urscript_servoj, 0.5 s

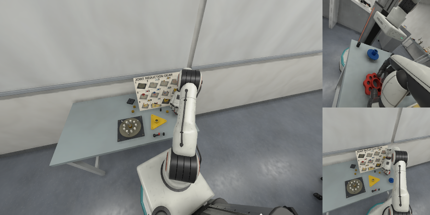R joints 36 55 75 -141 -105 40, 478 -306 7, 0 0 -100, -70 71 0, 26, tips 24 33 154, 24 100 155, 9 62 106, -14 57 94, -30 55 85. Torso joints 542. Camera 10 119 804, 56 -30 -77, -47 -88 0
servoj([0.6330, 0.9633, 1.3040, -2.4666, -1.8337, 0.7032])
rq_move(206)
set_thumb([0.024, 0.033, 0.154])
set_index([0.024, 0.100, 0.155])
set_middle([0.009, 0.062, 0.106])
set_ring([-0.014, 0.057, 0.094])
set_little([-0.030, 0.055, 0.085])
set_torso([0.542])

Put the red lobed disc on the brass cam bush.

servoj([0.6332, 0.9613, 1.3072, -2.4688, -1.8286, 0.6996])
rq_move(223)
set_thumb([0.025, 0.040, 0.154])
set_index([0.024, 0.095, 0.156])
set_middle([0.009, 0.062, 0.105])
set_ring([-0.015, 0.057, 0.094])
